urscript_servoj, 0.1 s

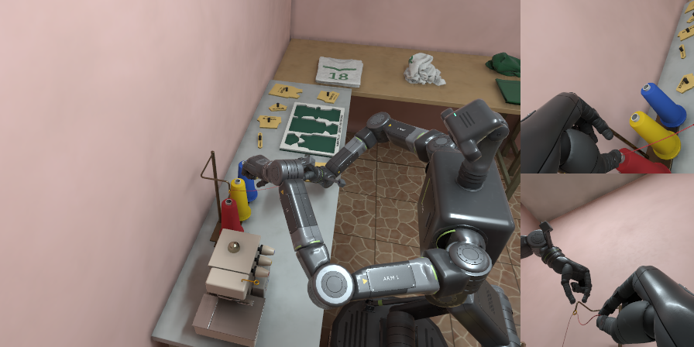R joints 66 54 -98 96 -113 -66 -160, 503 -131 221, 48 87 5, 19 -16 97, 0, tips 15 42 124, 17 52 125, 6 45 63, -10 43 56, -22 42 51. L joints 90 26 -64 88 68 -62 14, 598 9 316, 27 -15 -95, -67 68 -30, 6, tips 15 -32 124, 15 -62 125, 6 -43 75, -10 -40 66, -21 -39 59. Torso joints 276. Base. Camera 362 848 1127, 19 -72 -67, -97 -25 -1
servoj([1.1432, 0.9384, -1.7093, 1.6675, -1.9746, -1.1528, -2.7935]) # right
rq_move(255) # right
set_thumb([0.015, 0.042, 0.124]) # right
set_index([0.017, 0.052, 0.125]) # right
set_middle([0.006, 0.045, 0.063]) # right
set_ring([-0.010, 0.043, 0.056]) # right
set_little([-0.022, 0.042, 0.051]) # right
servoj([1.5781, 0.4557, -1.1251, 1.5272, 1.1919, -1.0847, 0.2518]) # left
rq_move(239) # left
set_thumb([0.015, -0.032, 0.124]) # left
set_index([0.015, -0.062, 0.125]) # left
set_middle([0.006, -0.043, 0.075]) # left
set_ring([-0.010, -0.040, 0.066]) # left
set_little([-0.021, -0.039, 0.059]) # left
set_torso([0.276])
set_base([0.000, 0.000, 0.0000])

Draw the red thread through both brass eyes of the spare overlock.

servoj([1.1426, 0.9372, -1.7096, 1.6656, -1.9748, -1.1536, -2.7930]) # right
set_thumb([0.016, 0.051, 0.121]) # right
set_index([0.018, 0.043, 0.122]) # right
set_little([-0.021, 0.041, 0.051]) # right
servoj([1.5594, 0.4546, -1.1557, 1.5308, 1.1710, -1.0476, 0.2665]) # left
rq_move(238) # left
set_thumb([0.015, -0.031, 0.124]) # left
set_middle([0.006, -0.043, 0.074]) # left
set_base([0.000, 0.000, 0.0002])
